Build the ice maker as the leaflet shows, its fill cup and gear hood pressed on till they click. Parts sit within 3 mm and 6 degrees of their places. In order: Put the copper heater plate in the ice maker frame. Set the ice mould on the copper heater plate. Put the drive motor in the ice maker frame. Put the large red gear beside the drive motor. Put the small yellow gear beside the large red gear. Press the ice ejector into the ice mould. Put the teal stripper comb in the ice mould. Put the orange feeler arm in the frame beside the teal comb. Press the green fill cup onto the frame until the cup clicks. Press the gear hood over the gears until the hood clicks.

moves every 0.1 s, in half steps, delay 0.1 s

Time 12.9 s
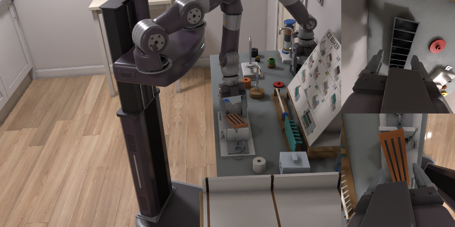C533 R541735586502594467401497485078e539610606 L634735673500600500400500493078e585629669

R498518490
R499514494
R497508497
hold
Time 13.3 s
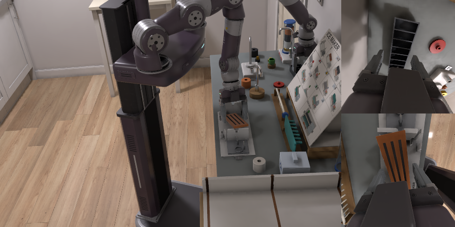C533 R542739584504594467401498484078e541614604 L634735673500600500400500493078e585629669

hold
R498498498
R498498498500500500460
R498498498500500500460
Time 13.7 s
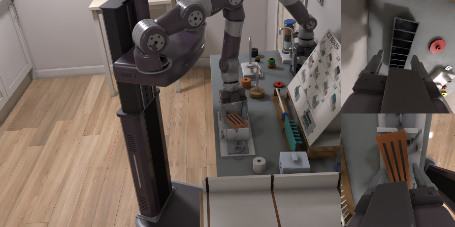C533 R542740584504594467401498484078e541615604 L634735673500600500400500493078e585629669

R498498498500500500460
R498498498500500500490
R496498499500500500490
R496498499500500498490
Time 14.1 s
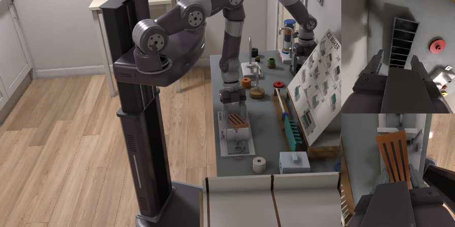C533 R542740584503594467401498484057e541615604 L634735673500600500400500493078e585629669

hold
R498498498500500500500
hold
hold
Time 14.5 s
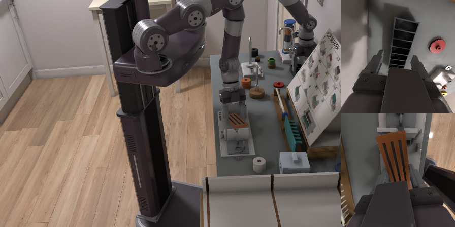C533 R542739584504594467401498484057e541615604 L634735673500600500400500493078e585629669

hold
R496488499
R496474499
R496458499
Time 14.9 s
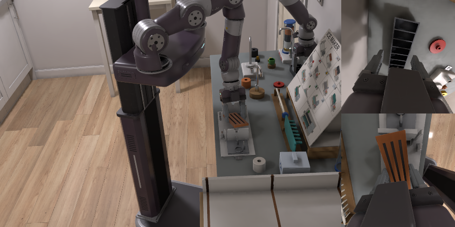C533 R542737584504594467401498484057e540612604 L634735673500600500400500493078e585629669

R496444499
R496438499502500500500
R496446499504502501500
R494472501513506503500
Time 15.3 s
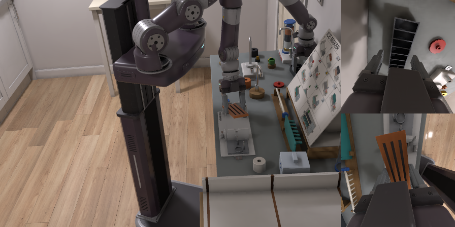C533 R542726584504595468401499484057e537603603 L634735673500600500400500493078e585629669

R495498503521510503500
R497512503523514501500
R497514503520516500500
R495514503518516500500
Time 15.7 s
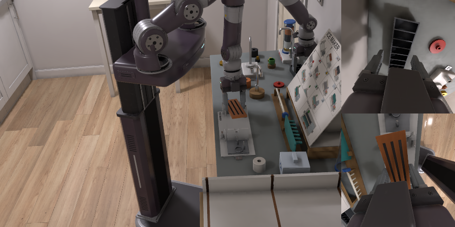C533 R542726585500598482400499492057e538599596 L634735673500600500400500493078e585629669

R495512503518516500500e512512469
R494510501516514500500e512510469
R496508499516512498500e510510471
R496510499
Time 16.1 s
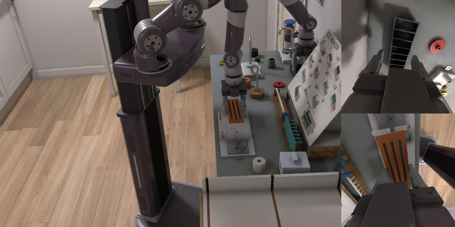C533 R542729586500600497400500504057e541601588 L634735673500600500400500493078e585629669

R496512501506502499500
hold
hold
R498498498
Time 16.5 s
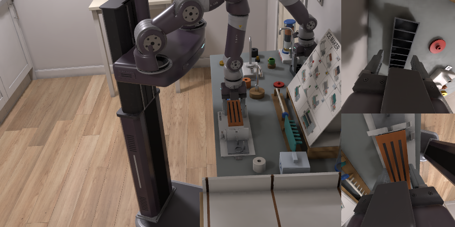C533 R541731587500600500400500505057e541603587 L634735673500600500400500493078e585629669

hold
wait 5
R498502498
R499504496
R500506498
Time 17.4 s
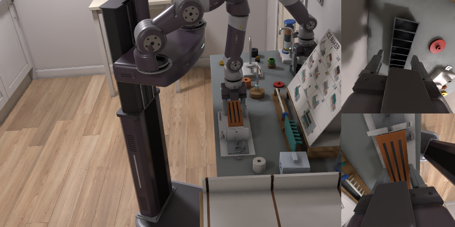C533 R541732587500600500400500505057e542604587 L634735673500600500400500493078e585629669

R500508498
R498514498
R498520498
R498530500
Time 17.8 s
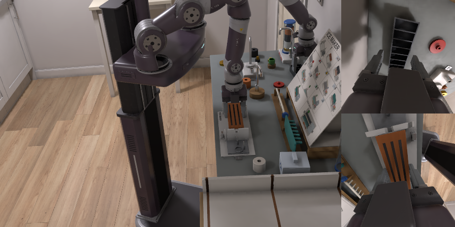C533 R541735586500600500400500505057e543606587 L634735673500600500400500493078e585629669

R498538500
R498538498
R498532498
R498522498
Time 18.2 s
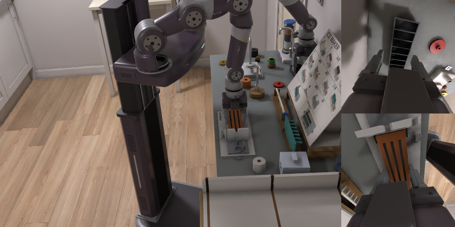C533 R542743586500600500400500505057e545614587 L634735673500600500400500493078e585629669

R496514499
R498510500
R498508500
hold
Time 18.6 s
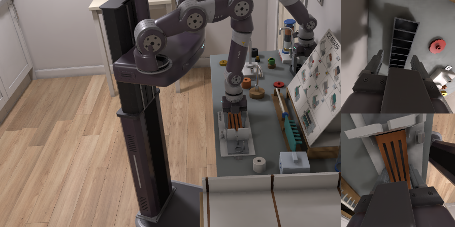C533 R542747587500600500400500505057e546619588 L634735673500600500400500493078e585629669

hold
hold
R498502498500500500517
hold
hold
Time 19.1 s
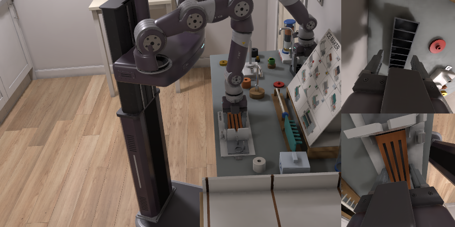C533 R541747587500600500400500505074e546619588 L634735673500600500400500493078e585629669

hold
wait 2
R498486498 L494506499
R498472498 L490516500
R495454497 L490524500
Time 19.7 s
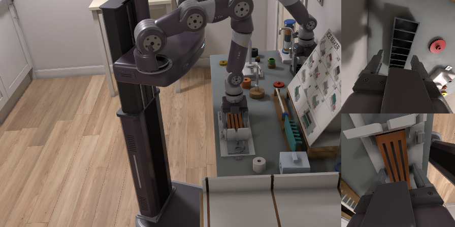C533 R542746586500600500400500505074e546618588 L634736673500600500400500493078e585629669

R490440492 L492528500
R471438472 L496522499
R452446451 L498514498
R438460434
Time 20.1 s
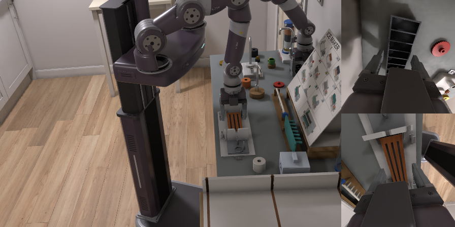C533 R539735584500600500400500505074e543607585 L633742674500600500400500493078e585634669

R430472425 L498500498
R427480422
R425486422
R425490422
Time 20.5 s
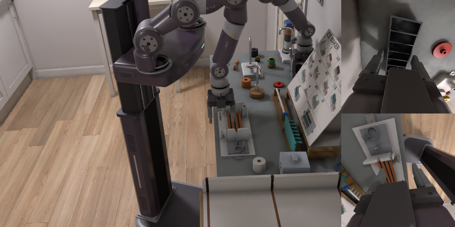C533 R526728569500600501400500505074e541602567 L633743673500600500400500493078e585635669

R423490423
R423490423
R423492421
R423492421
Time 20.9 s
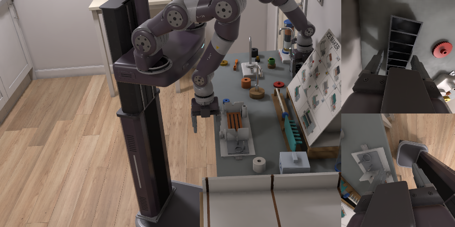C533 R510725553500600501400500505074e532603540 L633743673500600500400500493078e585635669

R423490423
R423490423
R426490424
R429492428
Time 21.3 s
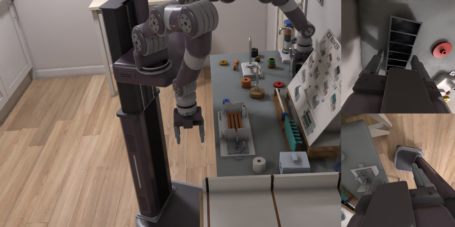C533 R494724536501600501400501505074e507600515 L633743673500600500400500493078e585635669

R431492429
R441492439
R452492451
R468494468
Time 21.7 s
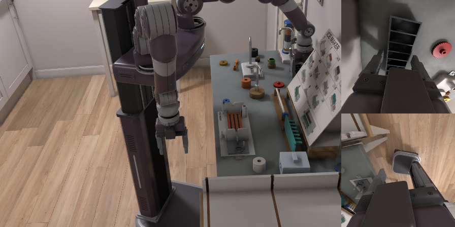C533 R480722521501600500400501505074e483596507 L633743673500600500400500493078e585635669

R481496480
R490498492
hold
L498498500
